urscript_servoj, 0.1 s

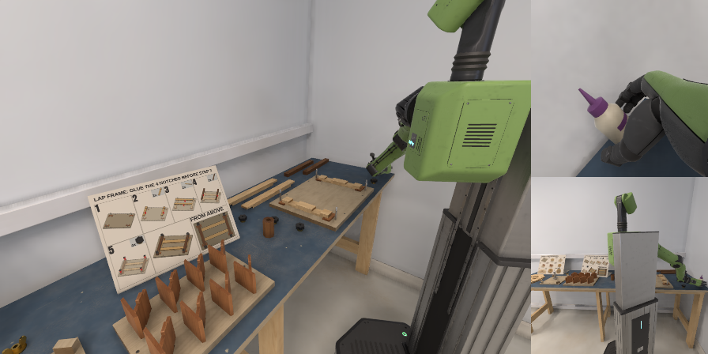R joints -39 56 46 -59 -144, -48 -832 50, 10 -94 -34, -99 -10 0, 65, tips 15 6 124, 24 87 126, 7 87 125, -10 40 66. Torso joints 754. Base. Camera 425 678 567, 15 -92 -37, -99 -16 -3
servoj([-0.6872, 0.9811, 0.7984, -1.0304, -2.5154])
rq_move(81)
set_thumb([0.015, 0.006, 0.124])
set_index([0.024, 0.087, 0.126])
set_middle([0.007, 0.087, 0.125])
set_ring([-0.010, 0.040, 0.066])
set_torso([0.754])
set_base([0.000, 0.000, 0.0000])

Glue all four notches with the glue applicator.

servoj([-0.6894, 0.9810, 0.8009, -1.0312, -2.5141])
rq_move(101)
set_thumb([0.015, 0.012, 0.124])
set_index([0.024, 0.082, 0.126])
set_middle([0.007, 0.082, 0.125])
set_ring([-0.010, 0.040, 0.065])
